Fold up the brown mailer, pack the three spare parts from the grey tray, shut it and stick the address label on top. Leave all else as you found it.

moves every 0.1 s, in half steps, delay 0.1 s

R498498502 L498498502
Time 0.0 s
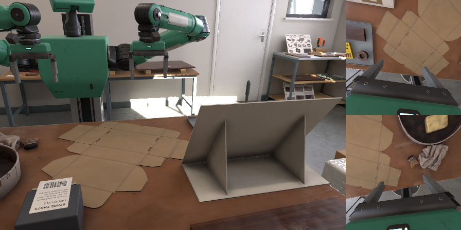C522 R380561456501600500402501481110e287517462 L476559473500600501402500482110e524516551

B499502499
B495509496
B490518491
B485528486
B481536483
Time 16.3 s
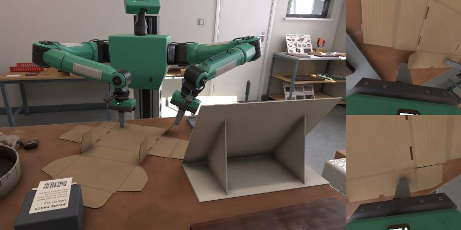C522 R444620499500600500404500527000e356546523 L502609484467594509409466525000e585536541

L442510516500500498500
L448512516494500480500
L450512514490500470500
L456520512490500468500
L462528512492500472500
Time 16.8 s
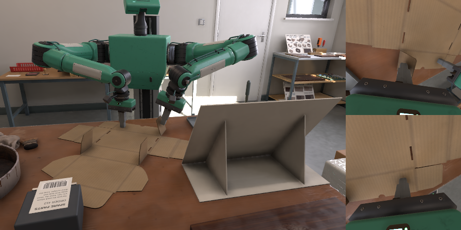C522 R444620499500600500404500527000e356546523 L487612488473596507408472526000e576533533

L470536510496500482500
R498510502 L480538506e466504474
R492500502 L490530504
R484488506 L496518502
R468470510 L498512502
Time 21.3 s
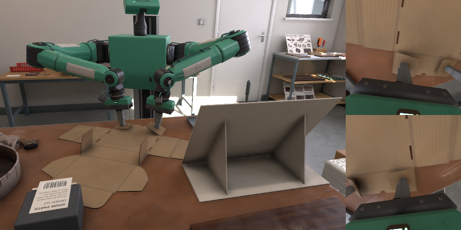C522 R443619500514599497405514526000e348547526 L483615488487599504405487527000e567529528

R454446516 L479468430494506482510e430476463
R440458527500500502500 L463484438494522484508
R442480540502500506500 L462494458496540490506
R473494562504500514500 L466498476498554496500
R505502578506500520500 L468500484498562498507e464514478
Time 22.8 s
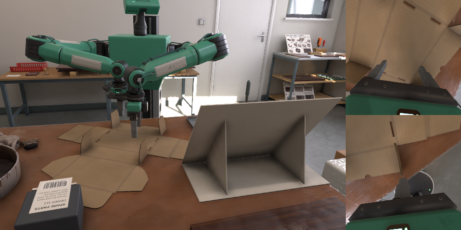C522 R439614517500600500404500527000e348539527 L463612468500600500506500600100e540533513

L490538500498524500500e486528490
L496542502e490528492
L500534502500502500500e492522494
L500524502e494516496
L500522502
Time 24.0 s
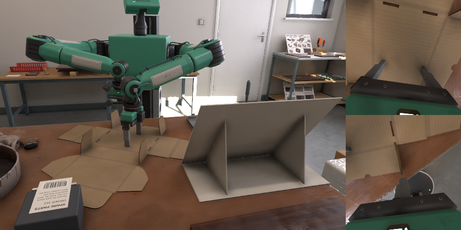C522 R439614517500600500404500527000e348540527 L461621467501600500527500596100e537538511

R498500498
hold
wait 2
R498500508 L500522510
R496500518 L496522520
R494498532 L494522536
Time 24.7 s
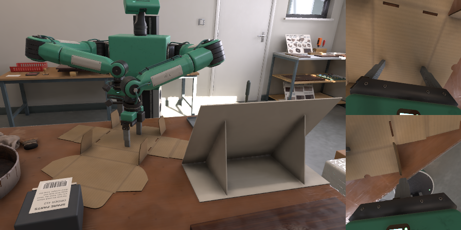C522 R438614518500600500404500527000e348540527 L461621467501600500527500596100e537538511

R492496540 L490524550
R492498536 L488524546
R498500502 L498498502500500500500
L498498498
R502498494
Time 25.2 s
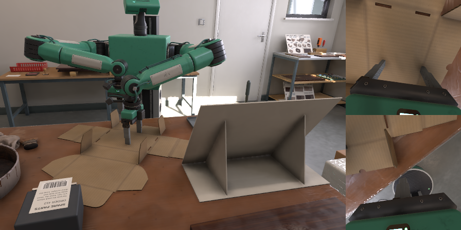C522 R437614523500600500404500527000e346540528 L460621472501600500528500596100e538538512

hold
R500498502
R500500502500500500513
R500498498 L500492502
R502496492500500500524 L500480502
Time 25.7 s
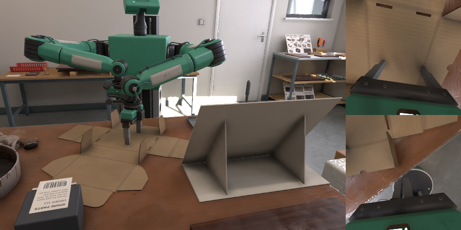C522 R437614522500600500404500527013e347540528 L460621472501600500527500596100e538537512

R502494484 L500478502
R502494478500498500497
R498496466
R490496454500500500497
R486496450
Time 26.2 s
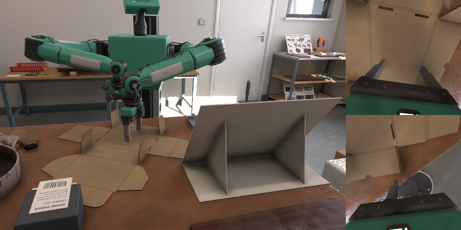C522 R437613515500600500403500526024e347540527 L460618472501600500527500596100e539536512

R488496458 L500498502
R492498474
R496498490
hold
R500500502498500500488
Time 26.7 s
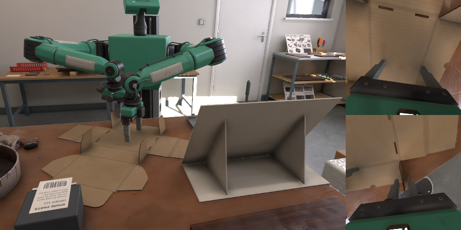C522 R435612507500600500404500526024e346541528 L460618472501600500527500596100e539536512

hold
hold
R500498502
hold
hold
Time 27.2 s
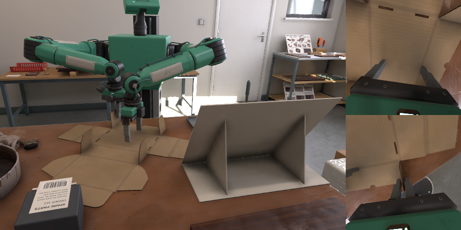C522 R435612507500600499404500526012e346540528 L460618472501600500527500596100e539536512

R500498502500500500488
hold
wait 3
R500498504
R500498508
R498498514
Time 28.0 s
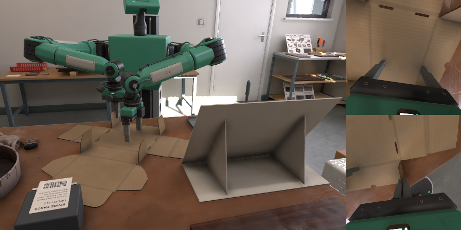C522 R435612508500600500404500526002e346540528 L460618472501600500527500596100e539536512

R496500520
R496500520
R498498516
R500498510
R500498506
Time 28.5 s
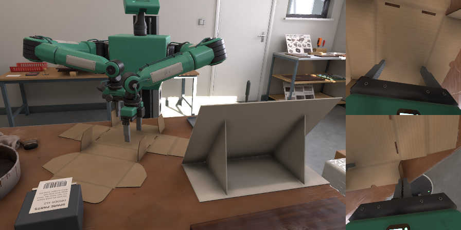C522 R435612511500600499404501526002e345540528 L460618472501600500527500596100e539536512

hold
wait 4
L498498500
hold
hold
R500500502500500500510 L500500502
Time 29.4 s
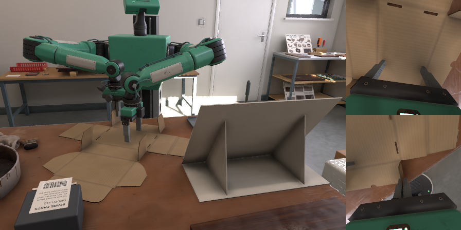C522 R435612512500600500404500526002e344540529 L460618471501600500527500596100e539536512

L498504504
R500498506 L496510506500500502500
R506500520e508494498 L496518506
R510502534 L498524506
R514502544 L498522504
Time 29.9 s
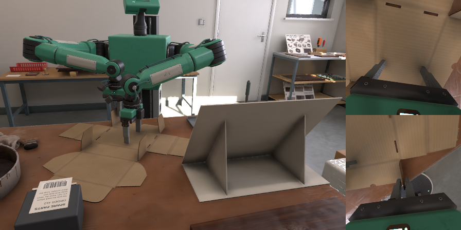C522 R435612514500600500404500526012e345540528 L459620472500600500527500596100e539538512

R516502546500502500488 L498524504
R512506528
R504506508
R498502492 L500524504
R494494484
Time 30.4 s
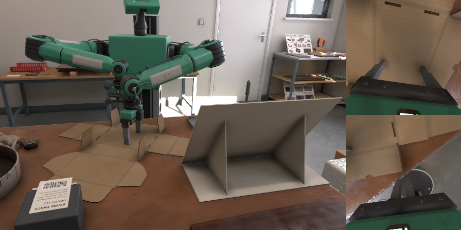C522 R438614522500600500404500527012e347540527 L459621472500600500527500596100e538539511

R494480478
R494466474
R490458468
R488456458
R484464446
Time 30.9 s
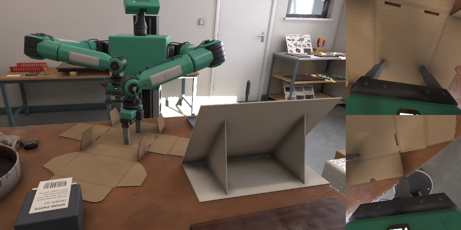C522 R437608516500600500404500527000e346537529 L459621472500600500527500596100e538539511

R481474436
R479490430e498496502
R479504430
R484512446
R488512468
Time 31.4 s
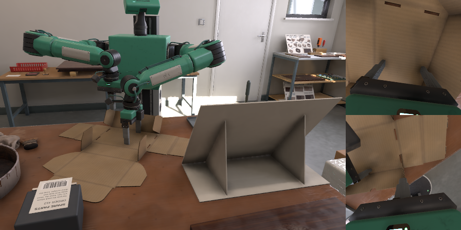C522 R432601501500600500404500527000e345535529 L459621472500600500527500596100e538539511

R496492496
R500470512
R494456490
R484462456
R475482422
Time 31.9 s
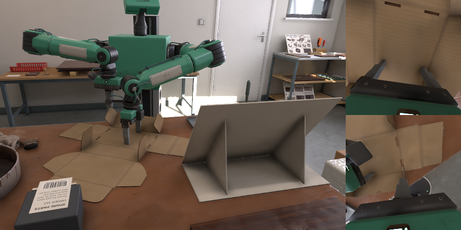C522 R430595495500600499404500527000e344533530 L459621472500600500527500596100e538539511

R471500402
R471508394e528514484
R471510394e532512484
R469510394
R469512392
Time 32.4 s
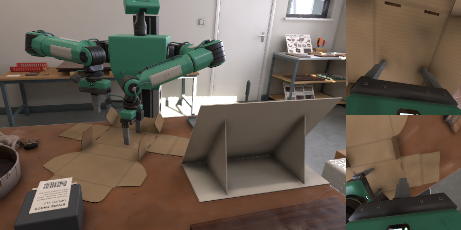C522 R424595472500600500404500527000e349535527 L459621472500600500527500596100e538539511

R469514392500500500500
R473516396
R477524408
R485536426
R496554456
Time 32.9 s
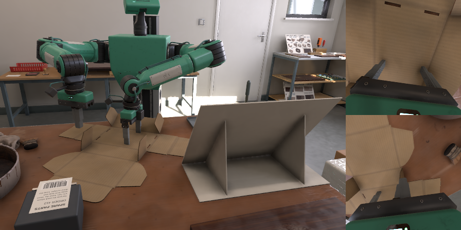C522 R416599444500600501404500527000e364542521 L459621472500600500527500596100e538539511

R506566484
R506558498
R504538502
R500520502
R500506502
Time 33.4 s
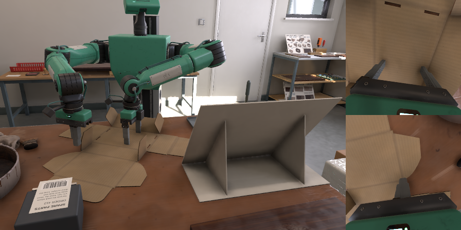C522 R416613438500600500404500527000e370550520 L459621472500600500527500596100e538539511

hold
hold
R500496508
R502490514
R502480518
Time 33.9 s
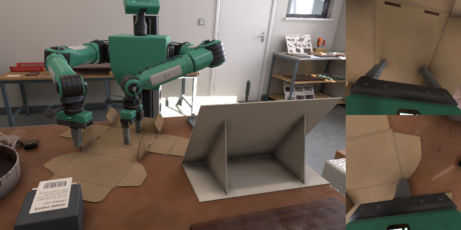C522 R416613439500600500404500527000e370550520 L459621472500600500527500596100e538539511

R504470520498500500500
R506464526492498502500
R510464534488498504500
R512468542486500504500
R514478548484500504500e462466514
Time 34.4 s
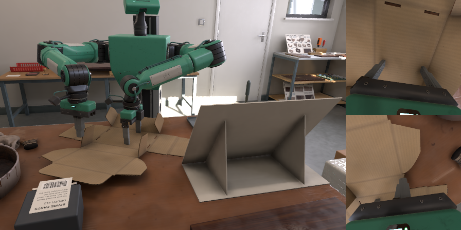C522 R418605445498600493404500527000e361544522 L459621472500600500527500596100e538539511

R516492554484500506500
R516500556484500506500
R514510556484500506500
R514520556484500504500
R514530552486500504500
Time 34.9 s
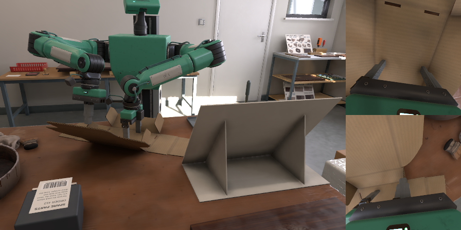C522 R421599457493597475404500527000e352534527 L459621472500600500527500596100e538539511

R510536546490500504500
R506538532
R502534518500500502500
R498528506
hold
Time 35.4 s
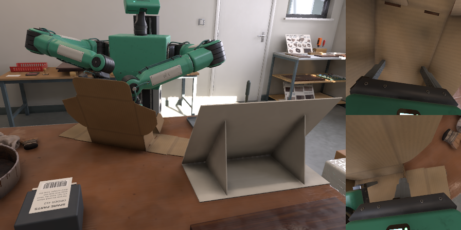C522 R425600468491594466404501527000e348532528 L459621472500600500527500596100e538539511

hold
hold
R498526506
R502528518 L500522504500498500460
R506528524 L500502504500498500460
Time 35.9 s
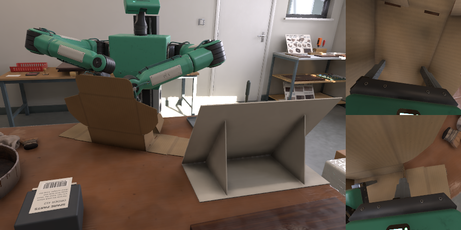C522 R425601470491594467404500527000e348533528 L459621472500600500527500596100e538539511

R506524524 L500476504500500500460e502482504
R504518516 L504434504500500502473e510462510
L508400508498500502523e518450516
L522396516e530450522
L536408522e540458526
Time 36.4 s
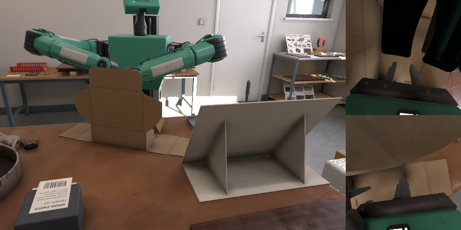C522 R427604474490594466404500527000e348533528 L460609473500600500527500596045e540532514

R500510504 L558430532e556470532
L572456539e570482537
L580488547e576498539
L576516549e572510537
L554532532
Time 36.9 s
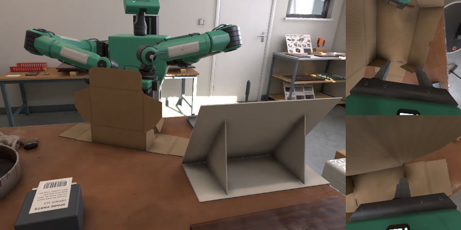C522 R427604474490594466404500527000e348533528 L476594482499600499527501596070e558524523

L528536506500500498506
L504526482
L492514466500498500507
L488502456500496500500
L488498452500496500504
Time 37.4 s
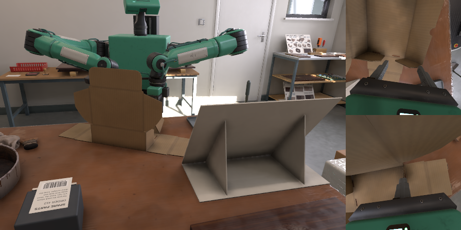C522 R427604474490594466404500527000e348533528 L483601482500600500526500597083e563528525

L486504448500494500500e464504478
L486512448498492500484
L490522452498492500500
L492532458498492500480
L496534472496494500500
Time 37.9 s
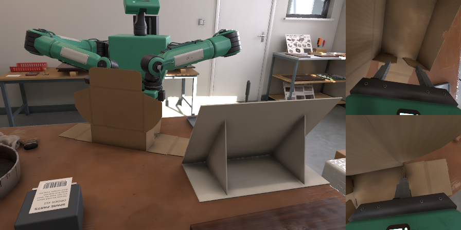C522 R427604474490594466404500527000e348533528 L480601469500600501521499598071e555529520

L498530488496496500500
L500526500
hold
hold
R500500502
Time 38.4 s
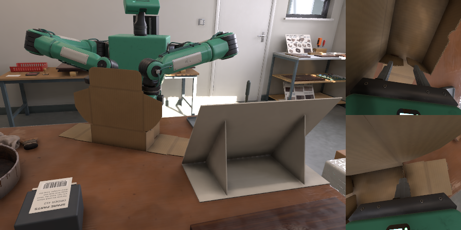C522 R427604474490594466404500527000e348533528 L479603464500600501517499598059e552531518

R496490506
R484476510504500498500
R466466516508500498500
R442470524514500496500 L500522506
R424478531518500494500 L500522504500500500503
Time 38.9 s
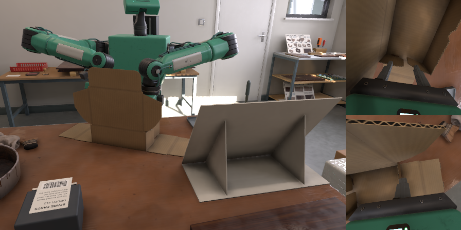C522 R422599477491595470404500527000e344531531 L479603464500600500517500598060e552531518

R412490533520500494500e426504543 L500524502
R408506533520500496500e428510545
R410522533522500496500e432520545 L500524502
R412534535522500494500e436528545 L500526502
R416536531520500494500
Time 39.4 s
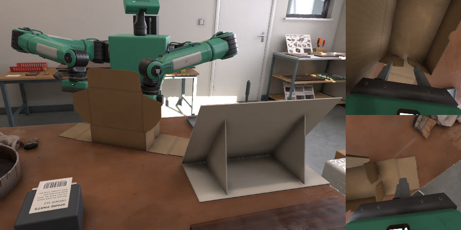C522 R398600486497599488404500527000e325533542 L479603464500600499517501598061e552531518

R426540529518500496500 L502526502502500500503
R446548520514500498500
R466552512508500498500
R484552504504500500500
R496550500
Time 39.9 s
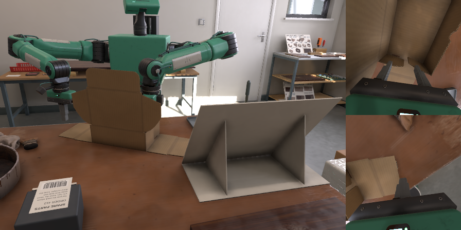C522 R383612492501600499404501527000e313541551 L479603463500600498517502599063e552531518

R502544500
R502534500
R502522500
R502512498
R502506498
